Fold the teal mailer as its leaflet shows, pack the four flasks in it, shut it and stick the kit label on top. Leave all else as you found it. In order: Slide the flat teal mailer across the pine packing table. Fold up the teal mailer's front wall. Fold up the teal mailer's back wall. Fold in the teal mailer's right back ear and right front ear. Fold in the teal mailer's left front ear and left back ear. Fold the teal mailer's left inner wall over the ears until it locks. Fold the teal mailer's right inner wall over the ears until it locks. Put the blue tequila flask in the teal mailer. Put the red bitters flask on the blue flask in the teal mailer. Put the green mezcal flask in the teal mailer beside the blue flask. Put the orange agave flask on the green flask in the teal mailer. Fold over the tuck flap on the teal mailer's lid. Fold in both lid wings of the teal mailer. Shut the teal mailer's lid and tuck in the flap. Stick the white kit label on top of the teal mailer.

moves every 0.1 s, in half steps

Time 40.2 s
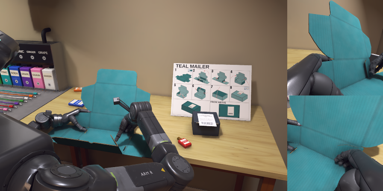C523 R470641465448585498512510599092t515492624i521599626m504599626r487599622l473597606e518614368 L429644494586547480457545422079t522499624i521405625m504406625r487405621l472404606e341649419

R482498502t501500500m500504499r500501500
R487498502t501501500m500504499l500502499
Rt500504501i499498500m499500500
Rt500509502i499496501m500498500
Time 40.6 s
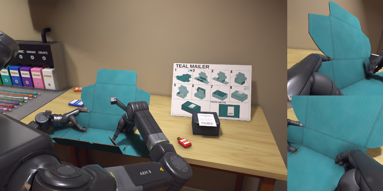C523 R468641465448585498512509599092t516492624i521599626m504600625r487600622l473598606e517615369 L429644494586547480457545422079t522499624i521405625m504406625r487405621l472404606e341649419

R503500500t500509502i500496501m500497501
R521498495t500506501
R542494490t499501500i500499500
R559490483t499497499i500501499m500501499
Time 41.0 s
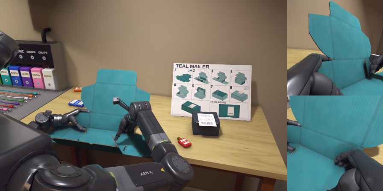C523 R470641465448585498512509599079t516502626i521596627m504597626r487600622l473598606e519614368 L429644494586546480457545422079t522499624i521405625m504406625r487405621l472404606e341649419

R566486482t499495499
R578478480i500502499m500502499
R587472479i500502500
R582470472504494498500t500498499i500502500m500501500
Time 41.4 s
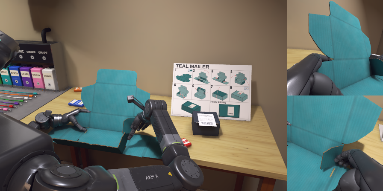C523 R487637461448585498512509599085t515498625i521597625m504598625r487600622l473598606e524612362 L429644494586547480457545422079t522500624i521405625m504406625r487405621l472404606e341649419

R567472469510484498500t500496499i500503500m500502500r500501500l499502499
R541474470518472498500t500495499m500503500r500502500l499503499
R514478475525460499500i500502500
R491480478531450499500t500497500i500502500m500503500r500502500l500503498
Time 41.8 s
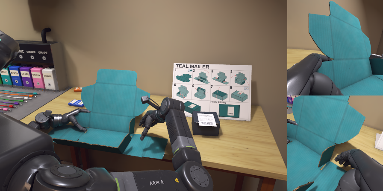C523 R497632455449586499494497600093t515493624i521601625m504601625r487601622l472600605e528612356 L429644494586547480457545422079t522500624i521405625m504406625r487405621l472404606e341649419

R477484481537444498500t500498500i500502500r500502500 L500514494503502500500
R471484481538440497500t500498500i500502500m500502501r500502500l500502499 L500512492513502501500
R471484481538440497500t500498499m500502500r500502500 L501508490523502502500
R471482481538440497500i500502499m500502500r500502500l500502499e484504521 L501506487527502503500
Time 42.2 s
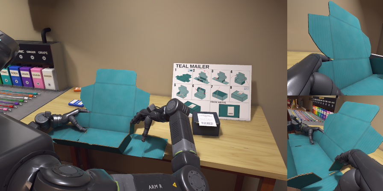C523 R492629451451587501455473585096t515491624i521602625m504603625r487604622l472603603e525616358 L429643493586548483457550425078t524499624i520406625m504406625r487405621l472404606e341650418

R471482481540440498500t500498499i500503499m500502500r500503500e484500526 L502504486528502502500
R472482480540440498500t501498500i500504499m500502500 L504502487531502501500t486514496i502498500
R474484481537444498500 L504500490530500503500
R484488488524464498500 L502502491523500502500i503495499
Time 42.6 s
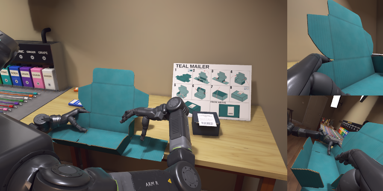C523 R486625448450587505426455549096t515488623i521605625m504606625r487607622l472604602e522616363 L429642492586550491457562434074t527496623i520409626m504406625r487405621l472404606e343652415

hold
Li503494499
Li503493499
Li504492498
hold
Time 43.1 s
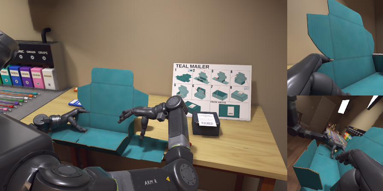C523 R485625447451587505422454543096t516488623i521605624m504606625r487607622l472604602e521615364 L429642492586551493457563436074t527495623i520408626m504406625r487405621l472404606e343652415

Li503492498
R501500496
Li503492498
Li503492498
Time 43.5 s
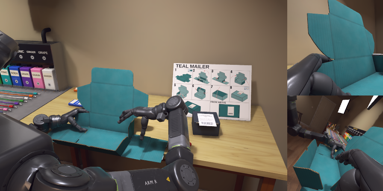C523 R485625447451587505422454543096t516488623i521605624m504606625r487607622l472604602e521616364 L429642492586550492457563436074t527495623i521406626m504406625r487405621l472404606e343652415

hold
hold
Li502496499
hold
Li501498500
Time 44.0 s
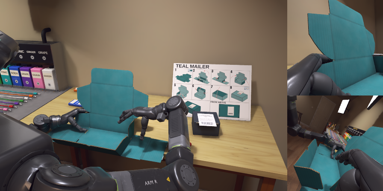C523 R485625447451587505422454543096t516488623i521605624m504606625r487607622l472604602e521616364 L429642492586550493457564436077t527496623i522402625m504406625r487405621l472404606e343652414

hold
Li501499500
Li502500500
Li502500500
